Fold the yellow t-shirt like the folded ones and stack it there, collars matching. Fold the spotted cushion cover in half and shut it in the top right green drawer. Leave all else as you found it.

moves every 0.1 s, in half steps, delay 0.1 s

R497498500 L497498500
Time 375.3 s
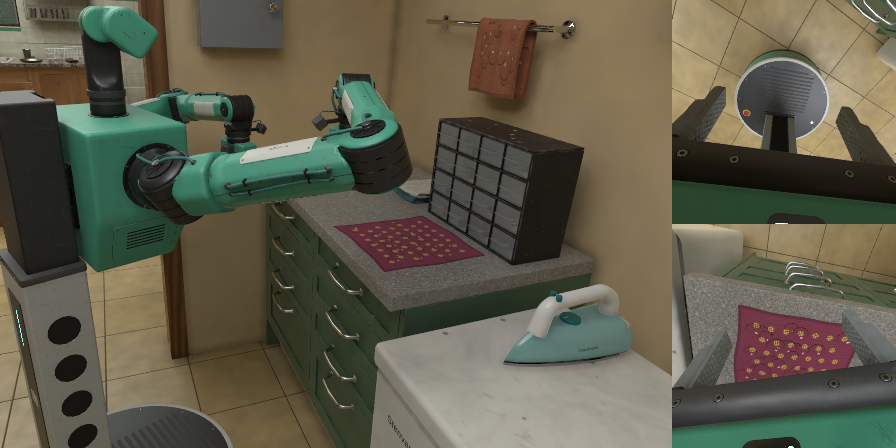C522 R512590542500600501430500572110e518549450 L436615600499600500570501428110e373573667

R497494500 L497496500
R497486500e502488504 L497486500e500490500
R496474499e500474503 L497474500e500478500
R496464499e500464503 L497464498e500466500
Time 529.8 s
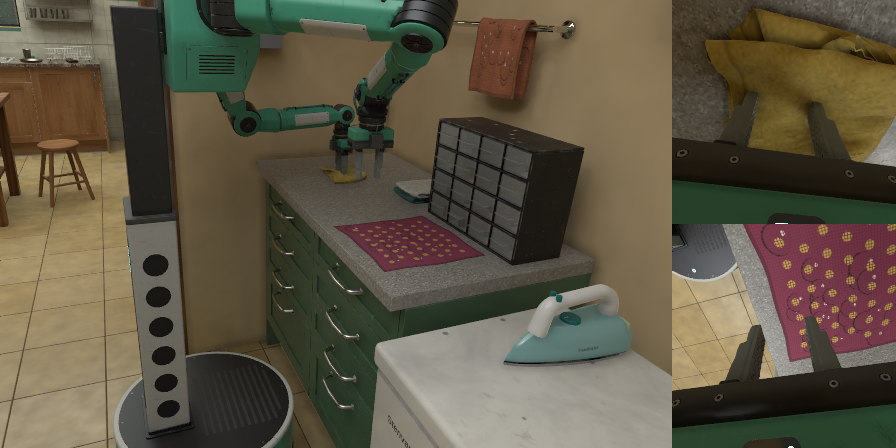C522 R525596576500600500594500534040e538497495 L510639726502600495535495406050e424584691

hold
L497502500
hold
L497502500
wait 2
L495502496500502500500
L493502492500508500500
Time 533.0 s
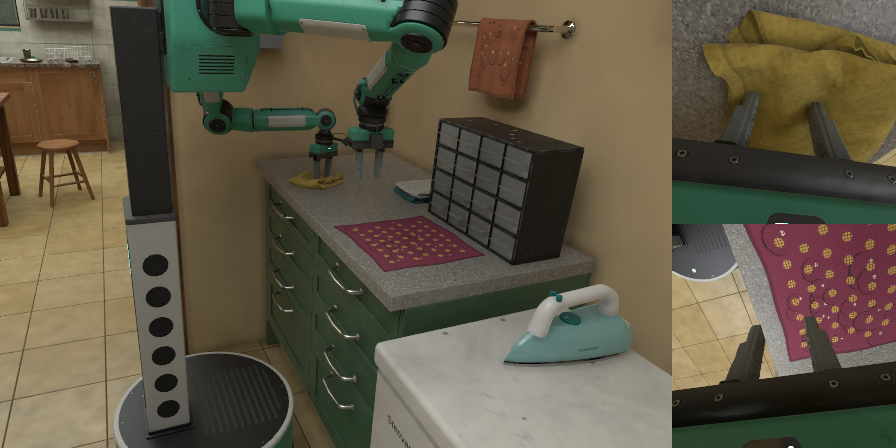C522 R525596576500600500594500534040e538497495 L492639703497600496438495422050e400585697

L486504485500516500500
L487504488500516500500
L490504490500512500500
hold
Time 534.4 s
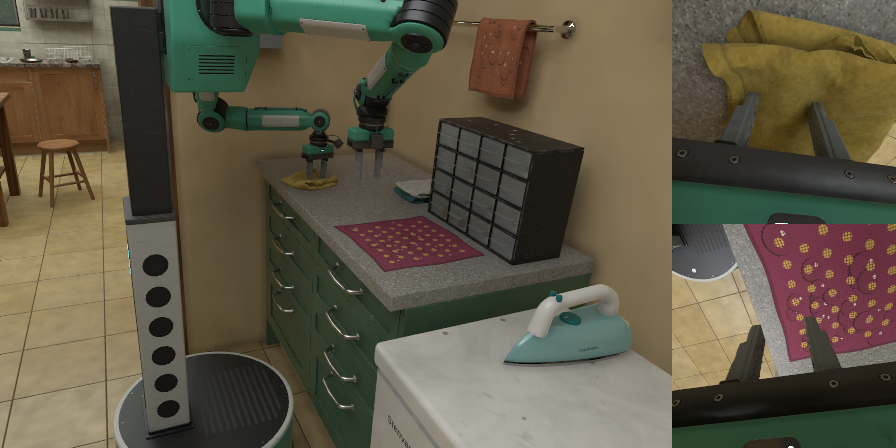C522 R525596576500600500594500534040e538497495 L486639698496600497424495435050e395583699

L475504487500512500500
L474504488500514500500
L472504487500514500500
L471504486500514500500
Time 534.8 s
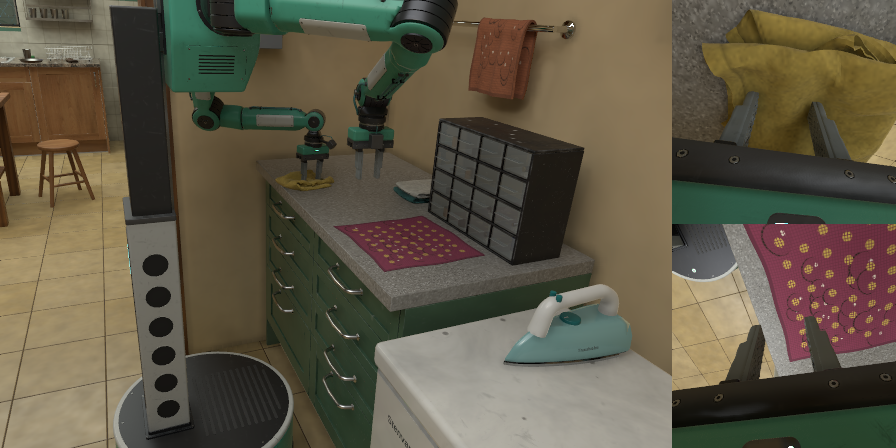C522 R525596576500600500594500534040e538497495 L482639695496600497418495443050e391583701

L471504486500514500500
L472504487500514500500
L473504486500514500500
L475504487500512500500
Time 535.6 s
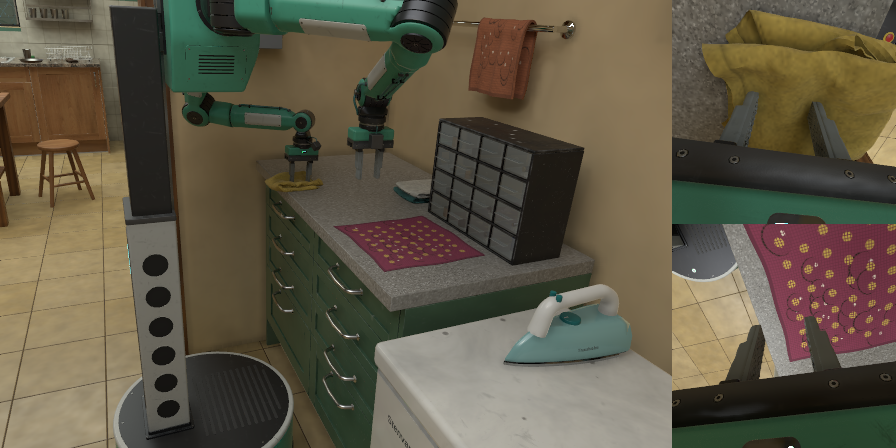C522 R525596576500600500594500534040e538497495 L472639690496600498409495459050e382580704

L486504495
L492504497500502500500
hold
hold
hold
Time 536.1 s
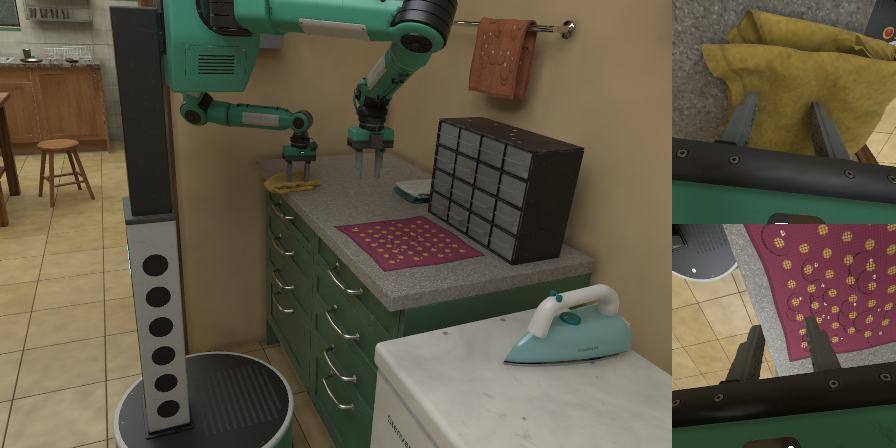C522 R525596576500600500594500534040e538497495 L471639689495600498408495462050e381579704

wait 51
L496504499
L491504499
L488502496
L486504495
L486504495499500502500
hold
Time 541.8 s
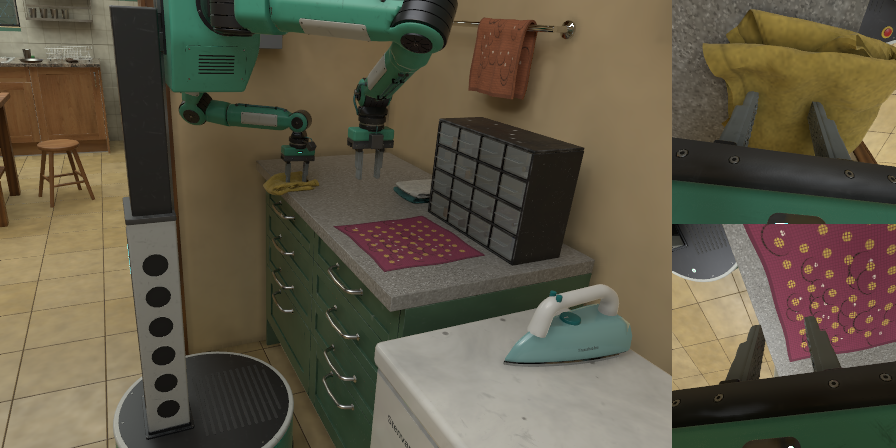C522 R525596576500600500594500534040e538497495 L469639689495600498408495462050e380579704

hold
hold
hold
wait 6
L497482500507500488500
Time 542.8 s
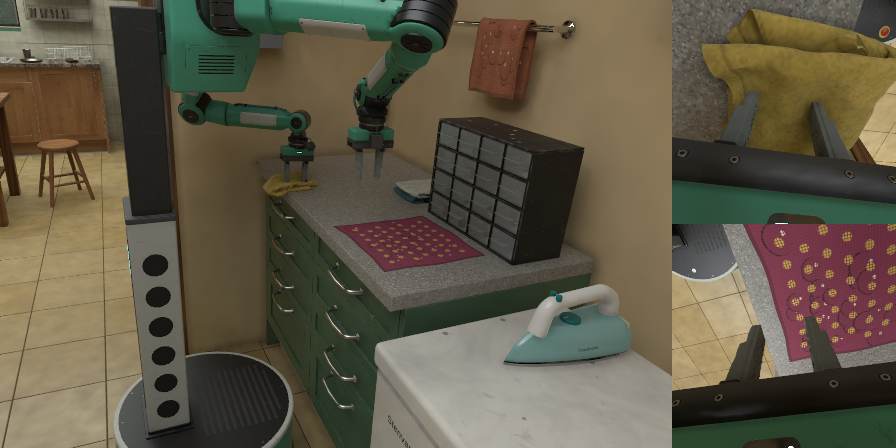C522 R525596576500600500594500534040e538497495 L468639688495600498408494462050e379579704

L498464499511498478500
L496444499509490481500
L494434498505482486500
L489452495502474487500
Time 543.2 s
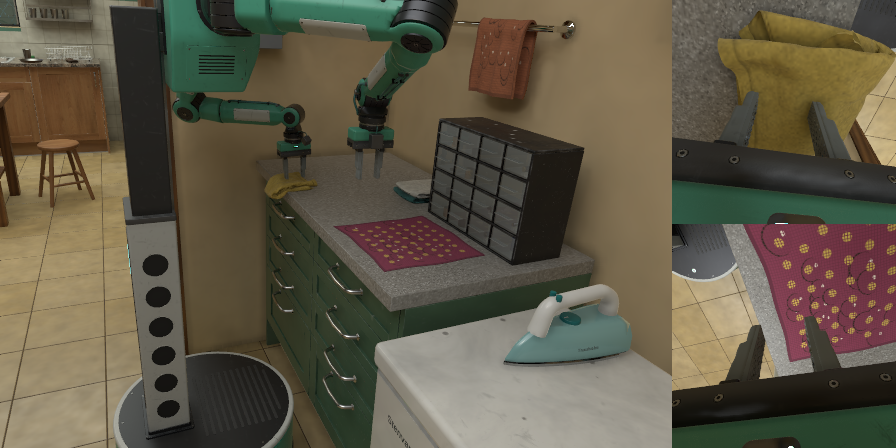C522 R525596576500600500594500534040e538497495 L468632688505600503409506459050e374577705

L483476493503470485503
L479488492502468484500
L479490492500468483500e453504459
L479492492500468483500e453504456
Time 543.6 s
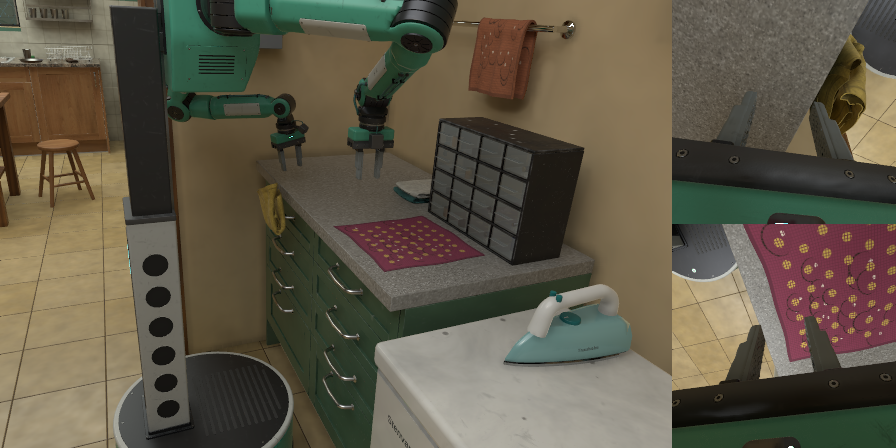C522 R525596576500600500594500534040e538497495 L465625687515599507421516441053e366576701

L480492490501468481500
L480494490500468480500
L480494490499470482503
L480494490497470480500
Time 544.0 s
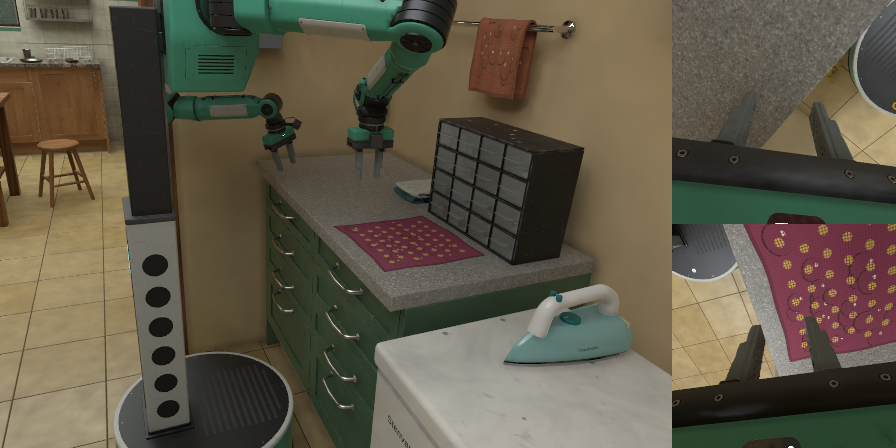C522 R525596576500600500594500534040e538497495 L461623685527596512441526424053e354576692

L481496491497470480500
L480496493495470479500
L479494492495470479500
L480496490493470480500
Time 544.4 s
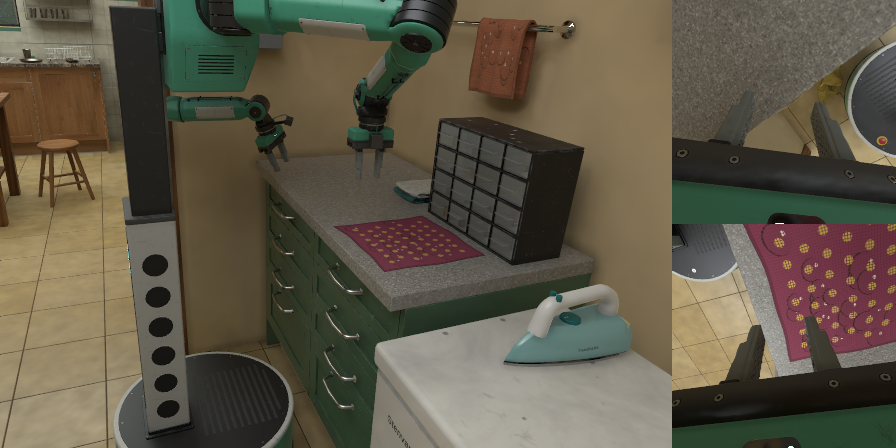C522 R525596576500600500594500534040e538497495 L457622684537591516464530412056e344575680

L481496491493472480503
L482496494494472478500
L482498494492472477500
L483498493489472477500
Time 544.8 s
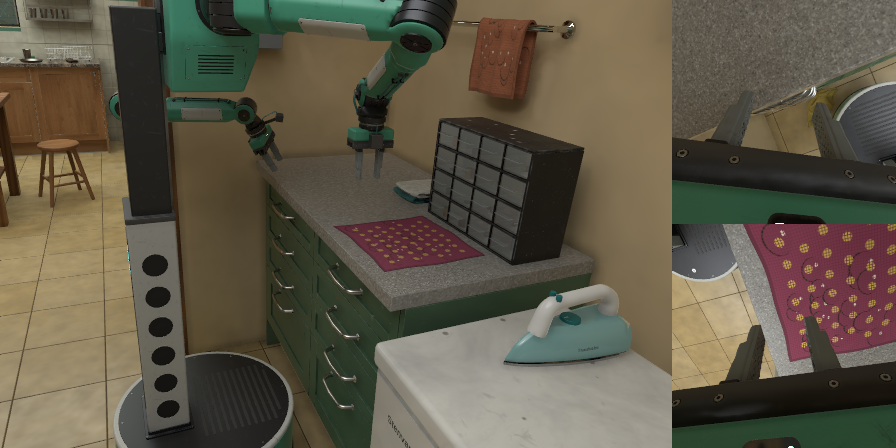C522 R525596576500600500594500534040e538497496 L454622682547586521489529405059e335571665

L483498493489474477500
L482498494489474477500
L482500494488474476503
L485502494488476476500
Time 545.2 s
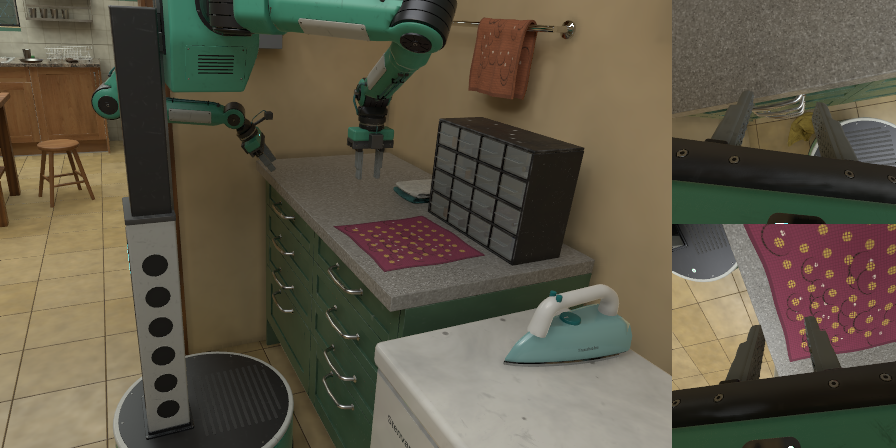C522 R525596576500600500594500534040e538497496 L450621681556579524513521403059e329567650

L485502494488476476500
L485502494486476475500
L486504495486478475500
L485504497486478475500
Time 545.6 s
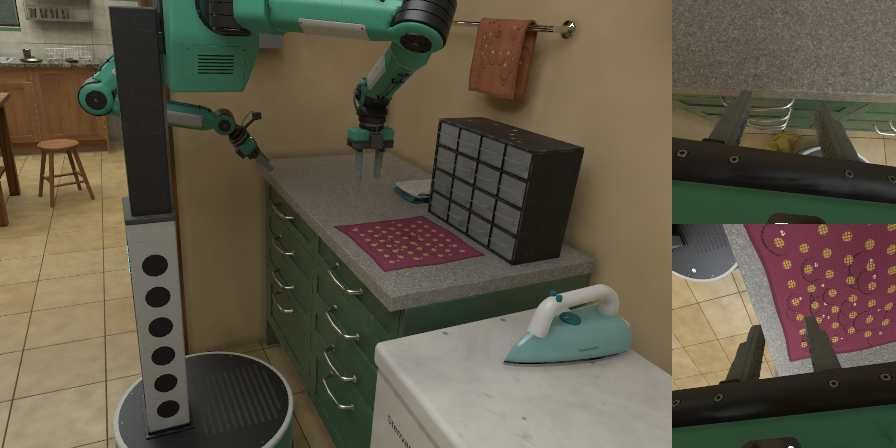C522 R525596576500600500594500534040e538497496 L447622679565571528534506406062e325562636

L486504495484478474503
L485506494482480474500
L486506495482482474500
L485508497482482474500
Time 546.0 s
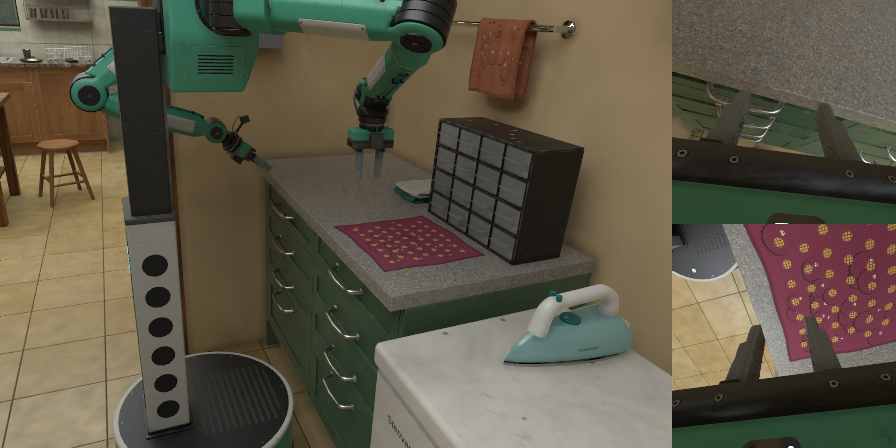C522 R525596576500600500594500534040e538497496 L445623678573561531548488413065e324558627

L485506497483482473500
L486506495483482473500
L486508495480484473503
L488508496480486473500
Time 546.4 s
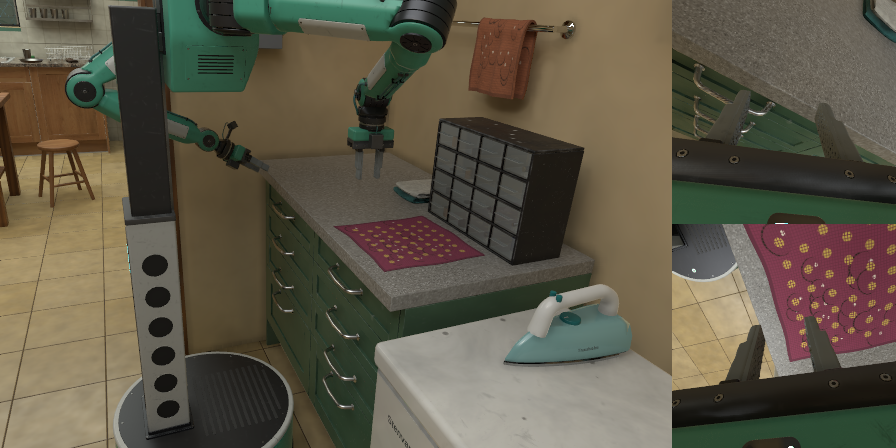C522 R525596576500600500594500534040e538497496 L442625677579550534555466423065e323555625

L488508496480486473500
L488508496480486473500
L490508497478488472500
L490508497478490472500
